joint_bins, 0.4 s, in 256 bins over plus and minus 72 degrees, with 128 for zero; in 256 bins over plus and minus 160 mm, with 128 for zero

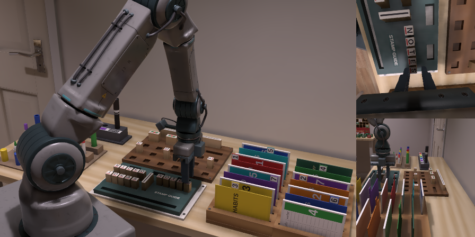R joints 12 37 20 121 -28 26 -84, 483 34 869, 0 0 -100, 92 40 0, 26. Torso joints 559. Base. Camera -271 -719 1532, 63 66 -41, 73 -69 1

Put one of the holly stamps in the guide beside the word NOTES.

114 139 128 102 134 143 131 72 128 128 128 128
